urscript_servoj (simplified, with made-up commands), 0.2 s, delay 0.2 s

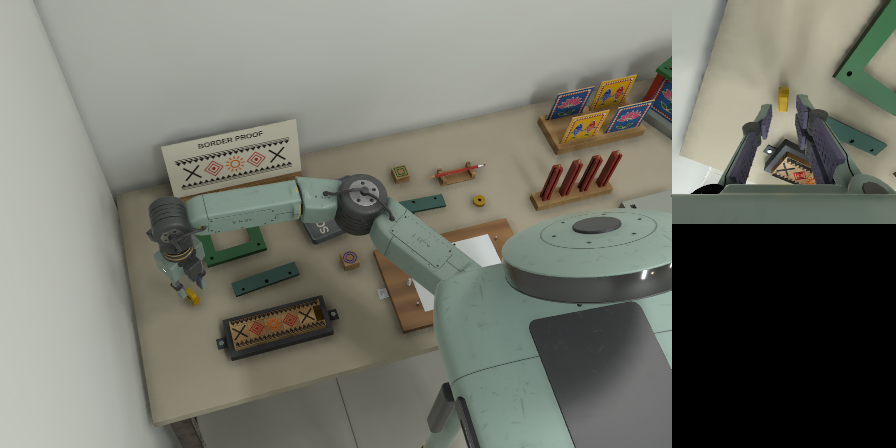R joints -30 97 -87 64 -85 96 57, 524 571 72, 0 0 -100, 60 -80 0, 30. Torso joints 618. Base. Camera -251 450 1446, 53 -13 -84, -21 -98 2
servoj([-0.5306, 1.6849, -1.5162, 1.1093, -1.4911, 1.6694, 1.0025])
rq_move(191)
set_torso([0.618])
set_base([0.000, 0.000, 0.0000])

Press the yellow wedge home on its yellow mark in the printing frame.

servoj([-0.5293, 1.6613, -1.5330, 1.1164, -1.5060, 1.6419, 1.0504])
set_base([0.000, 0.000, 0.0001])
